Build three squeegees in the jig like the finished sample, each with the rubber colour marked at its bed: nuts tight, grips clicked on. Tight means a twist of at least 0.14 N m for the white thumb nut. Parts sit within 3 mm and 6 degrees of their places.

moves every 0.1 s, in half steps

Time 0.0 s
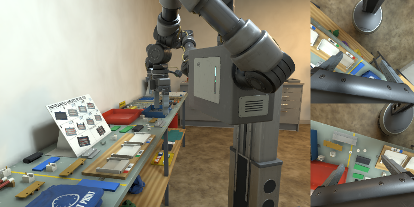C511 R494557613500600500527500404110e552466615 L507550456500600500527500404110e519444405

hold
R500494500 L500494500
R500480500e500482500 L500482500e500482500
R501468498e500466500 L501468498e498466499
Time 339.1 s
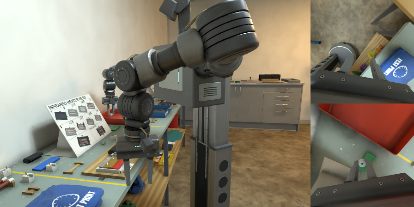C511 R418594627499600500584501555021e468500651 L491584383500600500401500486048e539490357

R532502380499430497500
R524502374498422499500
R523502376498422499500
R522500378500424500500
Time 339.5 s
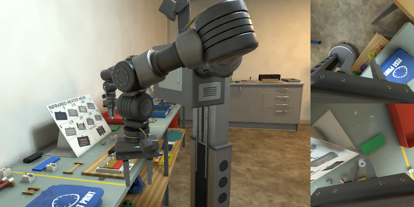C511 R424595602500600499544501590021e458503647 L491585383500600500401500486048e539490357

R523500380500424500500
R521500380501426498500
R521500375501424498500e399534419
R521500375498424499500e397520400
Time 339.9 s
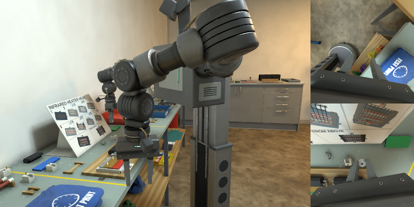C511 R429595577500600500491500600021e439511633 L491585383500600500401500486048e539490357

R522500378498424499500e397496385
R523500380500424500500e397474367
R522498378500424500500e404460348
R521498380500426500500e418450335
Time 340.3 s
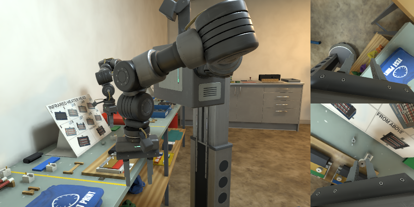C511 R433595552500600500441500581021e418507607 L491585383500600500401500486048e539490357

R522498378500424500500e437458333
R521500381500424500500e458476341
R521500380499424497500
R524500379499424497500
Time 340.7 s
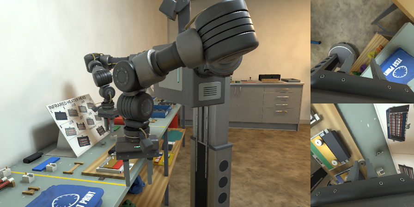C511 R437595527500600501407500538021e408501573 L491585383500600500401500486048e539490357

R524500379498424499500
R523498376497424501500e509474358
R521498380500426500500e519468365
R521498380500426500500e528482376
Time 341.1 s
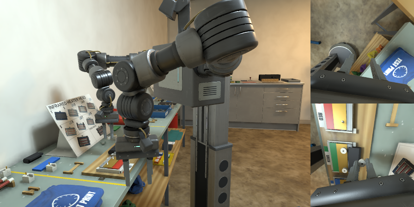C511 R442595502500600501401500484021e409498544 L491585383500600500401500486048e539490357

R522500378498424499500e533496387
R521498380497424501500
R521500381497424501500
R521502386500426500500
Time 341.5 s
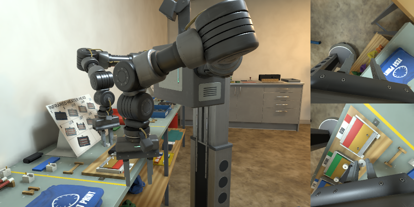C511 R446595477500600501423501436021e417497522 L491585383500600500401500486048e539490357

R516516406500436500500
R512532433500448500500
R506542468497464501500e518536471 Le500502500
R502538490497480501500
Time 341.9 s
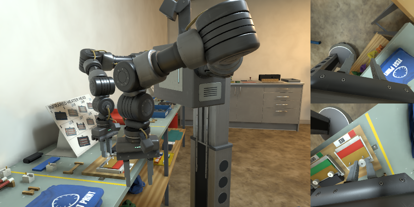C511 R449600462500600501453501412021e424501508 L491585383500600500401500486048e539490357

R499524502
R499510502500498500500
hold
R500500500
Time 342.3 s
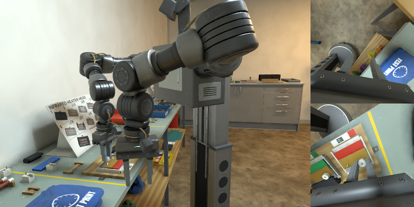C511 R449603462500600501456500410021e424503508 L491585383500600500401500486048e539490357

hold
R499502502
R499506502498500499500
R500510500
